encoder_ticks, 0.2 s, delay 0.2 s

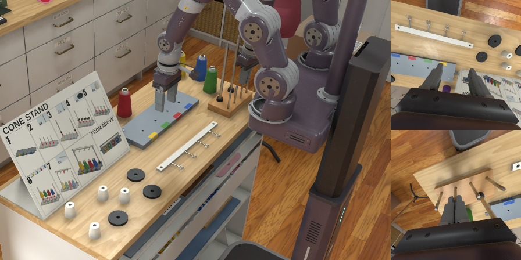R joints 15 13 62 97 9 2 -13, 344 -262 91, 9 -2 -100, 18 98 0, 7. L joints 3 28 11 116 0 24 -3, 408 207 199, 0 0 -100, 0 100 0, 60. Torso joints 872. Base. Camera -371 1495 1188, 37 -72 -59, -85 -51 9
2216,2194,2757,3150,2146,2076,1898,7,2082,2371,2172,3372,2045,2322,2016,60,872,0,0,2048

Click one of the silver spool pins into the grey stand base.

2165,2125,2595,3366,2061,2090,2013,0,2082,2337,2244,3329,2046,2326,2015,60,875,0,0,2048
